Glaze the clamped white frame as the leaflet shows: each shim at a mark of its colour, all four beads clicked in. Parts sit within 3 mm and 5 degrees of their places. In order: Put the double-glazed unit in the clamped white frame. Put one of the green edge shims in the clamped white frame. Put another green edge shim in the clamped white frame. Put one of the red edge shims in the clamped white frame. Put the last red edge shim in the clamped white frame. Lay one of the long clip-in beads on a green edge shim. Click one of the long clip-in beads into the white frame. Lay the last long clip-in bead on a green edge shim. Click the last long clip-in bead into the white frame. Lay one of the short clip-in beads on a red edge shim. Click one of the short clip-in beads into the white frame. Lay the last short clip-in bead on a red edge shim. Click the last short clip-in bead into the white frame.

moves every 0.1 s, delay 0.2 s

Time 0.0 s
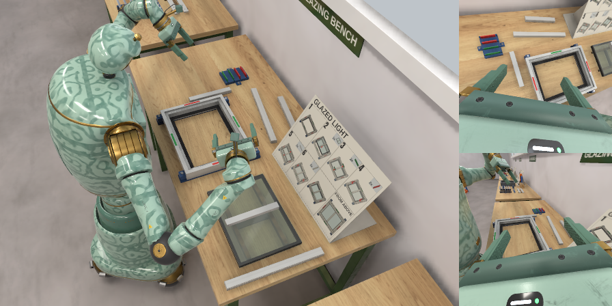C549 R502716462496518598595471509110e452745376 L459716571563577487487494401110e391712631

hold
R499497500 L499497500
R499492500e499493500 L499492500e497492499
R498486499e498486500 L499486499e495485498
R498480499500500499500e497479499 L498480499e493479498
R499476499e499475498 L498476499e494476497
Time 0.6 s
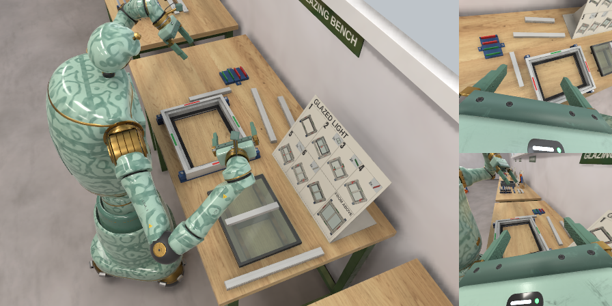C549 R501712462496518598595471509110e452742376 L459712571563576487487494401110e391708631

R500471500e500471498 L499471500500500499500e496474497
R500473500e500472498 L500473500e497475497
R499476500e499474498 L499476500e497477497
R499480500e498478499 L499480500e497480498
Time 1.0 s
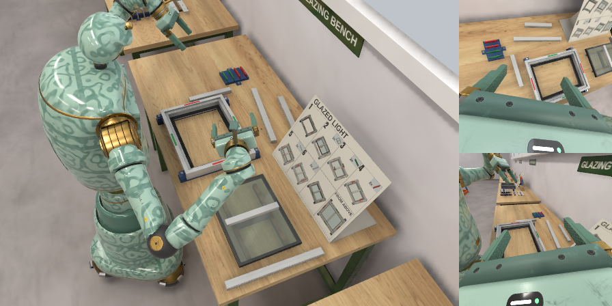C549 R501701462496518598595470509110e452730376 L458701571564576487487494401110e389697629

R500480500e498478499 L500480500e497480498
R500479500e498478499 L500480500e497479498
R500480500e498478499 L500481500e497480498
R500481499e498479499 L500481500e497480498
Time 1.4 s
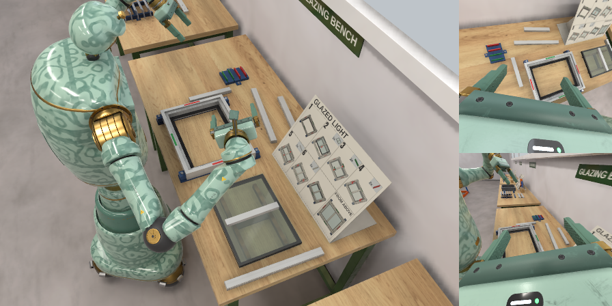C549 R501692462496518598595471509110e451721375 L458692571564576487487494401110e387689628

R500480500e498479499 L500480500e498480498
R500480500e498478499 L500480500e498480498
R500481500e498478499 L499481500e498480498
R500481500e499478499 L499481500e498480498
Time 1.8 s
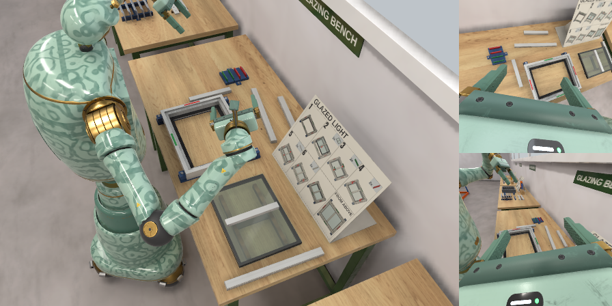C549 R501684462496518598595471509110e451711375 L458684571564576487487494401110e386680628

R500481500e499479500 L500482501e498481498
R501483500e498480500 L501484501500500501500e498481498
R501487500500500501500e496481499 L500487500e497483499
R500493500e497488499 L500493500e498490500
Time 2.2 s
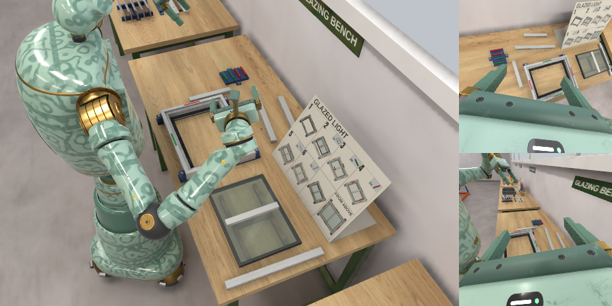C549 R501676462496518598595471509110e450702375 L459676571563576487487494401110e385672627

hold
hold
hold
hold
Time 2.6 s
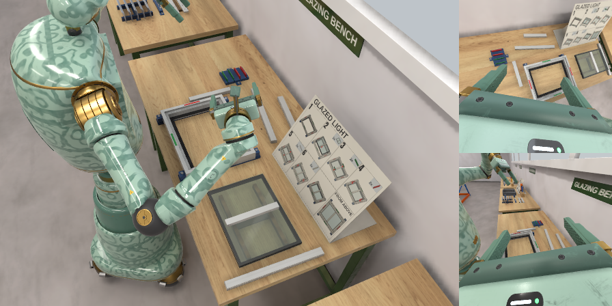C549 R501675462496518598595472509110e450699375 L459675571563577487487494401110e384670627

R499499500
B499499497
B496495489
B492489478
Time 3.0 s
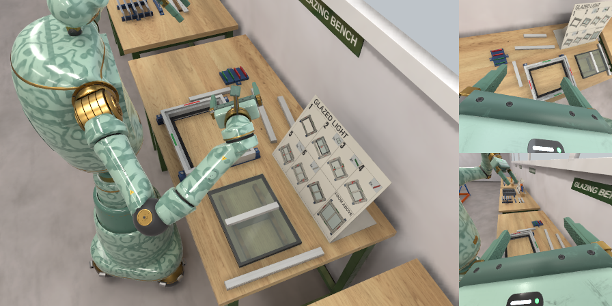C549 R501675462496518598595471509110e449699374 L459675571563577487487494401110e385670626

B488484466
B485479455
B481475446
B478471437
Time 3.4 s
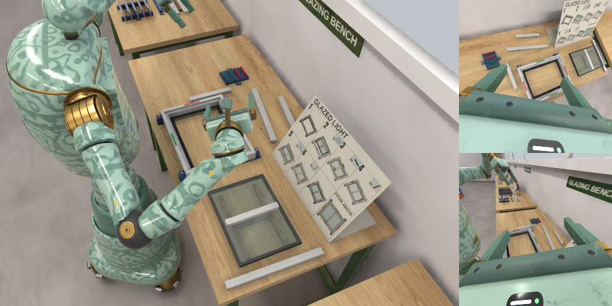C549 R496675443505518598596471500110e436699361 L464675556561577481478494403110e395670618

B475469431
B473467427
B471464421
B472464421
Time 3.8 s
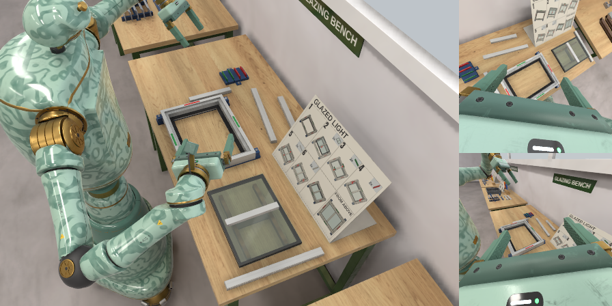C549 R479675405525518595594472481110e403699337 L470675522556577469459494409110e415670597

B471464421
B471465422
B473466426
B476469432
